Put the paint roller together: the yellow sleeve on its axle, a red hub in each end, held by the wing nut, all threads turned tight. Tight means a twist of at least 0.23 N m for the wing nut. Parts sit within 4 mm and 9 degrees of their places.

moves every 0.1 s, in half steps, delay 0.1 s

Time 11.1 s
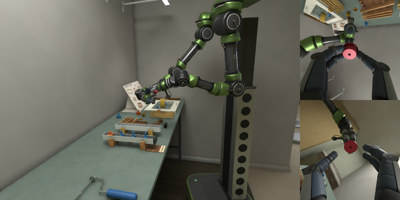C513 R503560556534452419466413536061t500460645i512539646m488539646e553529618 L508552542461534586412515454027t500523645i512478647m488479647e628550519

hold
B500500499
B499497492
B497492479
B495488465
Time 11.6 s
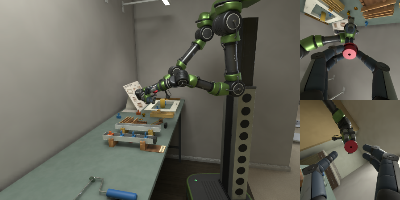C513 R503560557534453419466413537061t500460645i512539646m488539646e553529619 L508552543462534586412515455027t500523645i512478647m488479647e628550519

B492484454
B490479444
B489476435
B489475429
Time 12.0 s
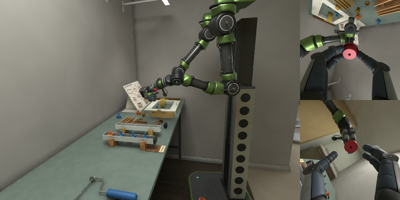C513 R505561581523453415471413541061t500460645i512539646m488539646e564529636 L509552566474534590407516467027t500523645i512478647m488479647e625550527

B488475426
B488475427
Lt500489497i500513495 B488476429
B489477434
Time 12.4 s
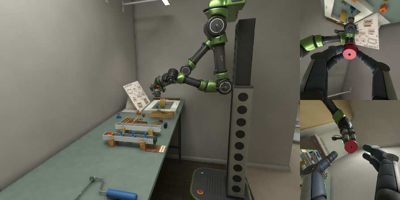C513 R519560625501452412482413547061t500460645i512539646m488539646e592529665 L518552609497534594402515491027t500523645i512478647m488479647e620550544

B490480442
B492483453
B494487464
B497492477
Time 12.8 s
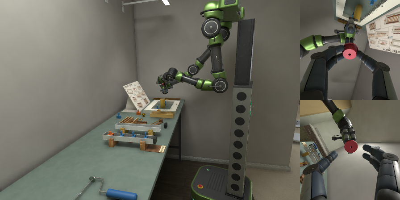C513 R534561651486453413490413549061t500460645i512539646m488539646e611530677 L531552635512534593401515507027t500523645i512478647m488479647e621550553

hold
hold
hold
hold
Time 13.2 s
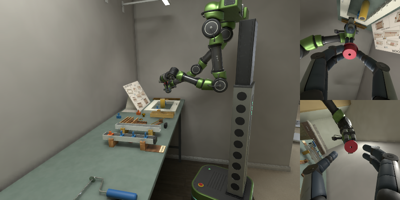C513 R538560655484452414492413549061t500460645i512539646m488539646e613529678 L534551640515534593402515510027t500523645i512478647m488479647e621550554

hold
hold
hold
hold
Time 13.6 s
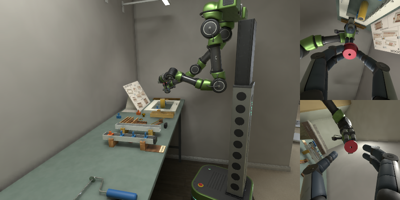C513 R536560654484452413492413549061t500460645i512539646m488539646e612529678 L533552639515534593402515510027t500523645i512478647m488479647e620550554

hold
hold
R499494493
R496488485502498501500
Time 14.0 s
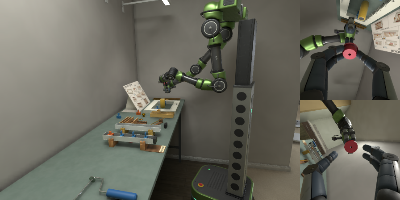C513 R537560654484452413492413549061t500460645i512539646m488539646e612529678 L533552639515534593402515510027t500523645i512478647m488479647e620550554

R495482473501496503500
R493478465503494504500
R493476461
R492476462
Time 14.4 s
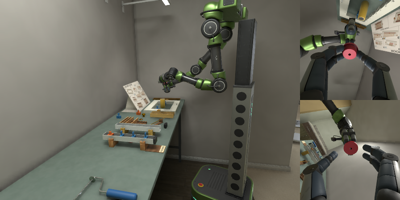C513 R536558651486453413492413548061t500460645i512539646m488539646e612530676 L533552639515534593402515510027t500523645i512478647m488479647e620550554

R496480467
R499484475
R502490483
hold
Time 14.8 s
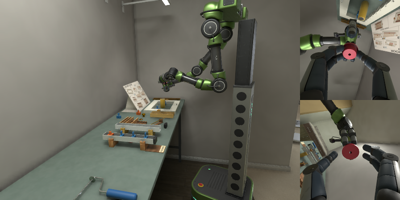C513 R534555645487454412492412548061t500460645i512539646m488539646e614533673 L533552639515534593402515510027t500523645i512478647m488479647e620550554

hold
Rt500504500i500496500m500496500
Rt500505500i500495500m500495500
R503498499
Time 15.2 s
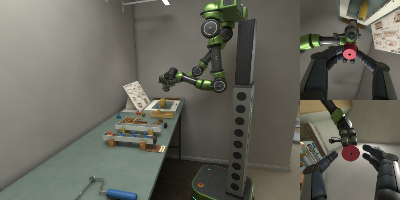C513 R534555644487453412492413548059t500462645i512538646m488538646e615533672 L533552639515534593402515510027t500523645i512478647m488479647e620550554

Rt500505500i500495500m500495500
Rt500505500i500495500m500495500
Ri500495500m500495500
Rt500504500i500495500m500495500
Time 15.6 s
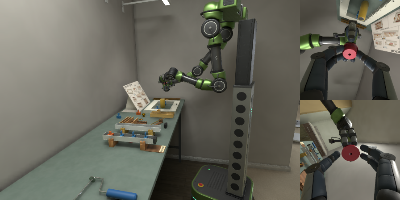C513 R534555644487453412492413548047t500468645i512532647m488532647e615533672 L533552639515534593402515510027t500523645i512478647m488479647e620550554

Rt500504500i500495500m500495500
Rt500504500i500495500m500495500
Rt500504500i500495500m500495500
Rt500500501i500499500m500499500
Rt500504499i500497499m500497499
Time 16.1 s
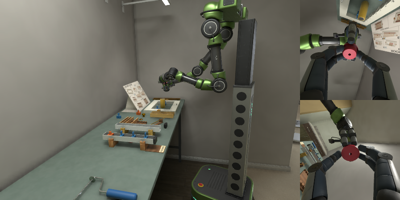C513 R534555644487453412492413548039t500471646i512528647m488527647e615533672 L533552639515534593402515510027t500523645i512478647m488479647e620550554

Rt500508497i500494498m500494498
Rt500511497i500492498m500492498
Ri500492498
Rt500510498i500491498m500492498
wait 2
Lt500494499i500507498m500505499
Lt500499500i500501500m500501500
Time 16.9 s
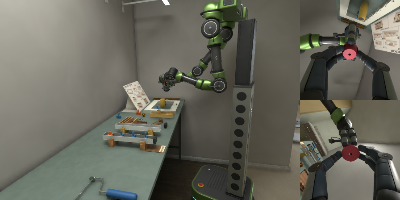C513 R534555644487453412492413548036t500473645i512527646m488526646e615533672 L533552639515534593402515510027t500523645i512478647m488479647e620550554

Lt500501500i500498500m500498500
Lt500503500i500497500m500497500
L503498499t500504500i500495500m500496500
Lt500508500i500491500m500491500
Lt500510500i500489500m500488500
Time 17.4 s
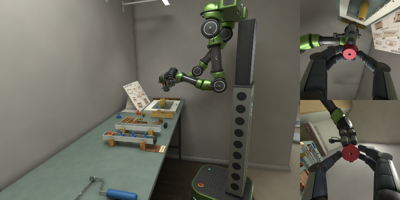C513 R534555644487453412492413548036t500473645i512527646m488526646e615533672 L533552639515534593402515510035t500527646i512475647m488476647e620550554

hold
hold
Lm500498499
hold
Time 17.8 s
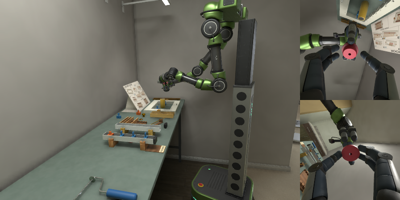C513 R534555644487453412492413548036t500473645i512527646m488526646e615533672 L533552639515534593402515510054t500536645i512465647m488465647e620550554

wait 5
L504500500
hold
hold
hold
R505504509 L503496495
R506508521502498501500 L501492489
